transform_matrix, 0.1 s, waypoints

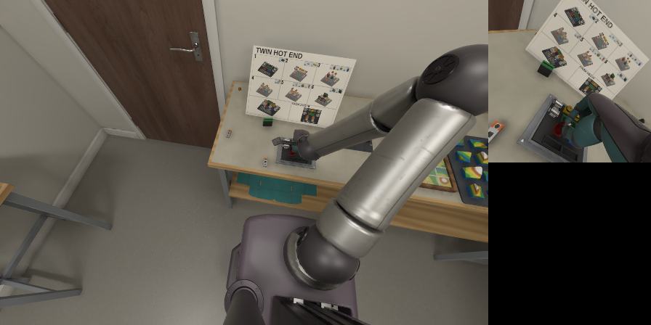R 483 19 66, 6 0 -100, 100 -5 6, 0, tips 15 37 124, 16 56 125, 7 45 63, -10 43 56, -22 42 51. Base. Camera 6 163 790, 46 7 -88, 14 -99 0
matrix: 0.047 0.997 0.058 0.483 0.999 -0.047 0.000 0.019 0.002 0.058 -0.998 0.066; gripper: 0.000; thumb: 0.015 0.037 0.124; index: 0.016 0.056 0.125; middle: 0.007 0.045 0.063; ring: -0.010 0.043 0.056; little: -0.022 0.042 0.051
base: 0.000 0.000 0.000

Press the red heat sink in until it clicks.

matrix: 0.046 0.998 0.050 0.484 0.999 -0.046 0.000 0.017 0.002 0.050 -0.999 0.082; thumb: 0.015 0.035 0.124; index: 0.016 0.058 0.125; ring: -0.011 0.043 0.057
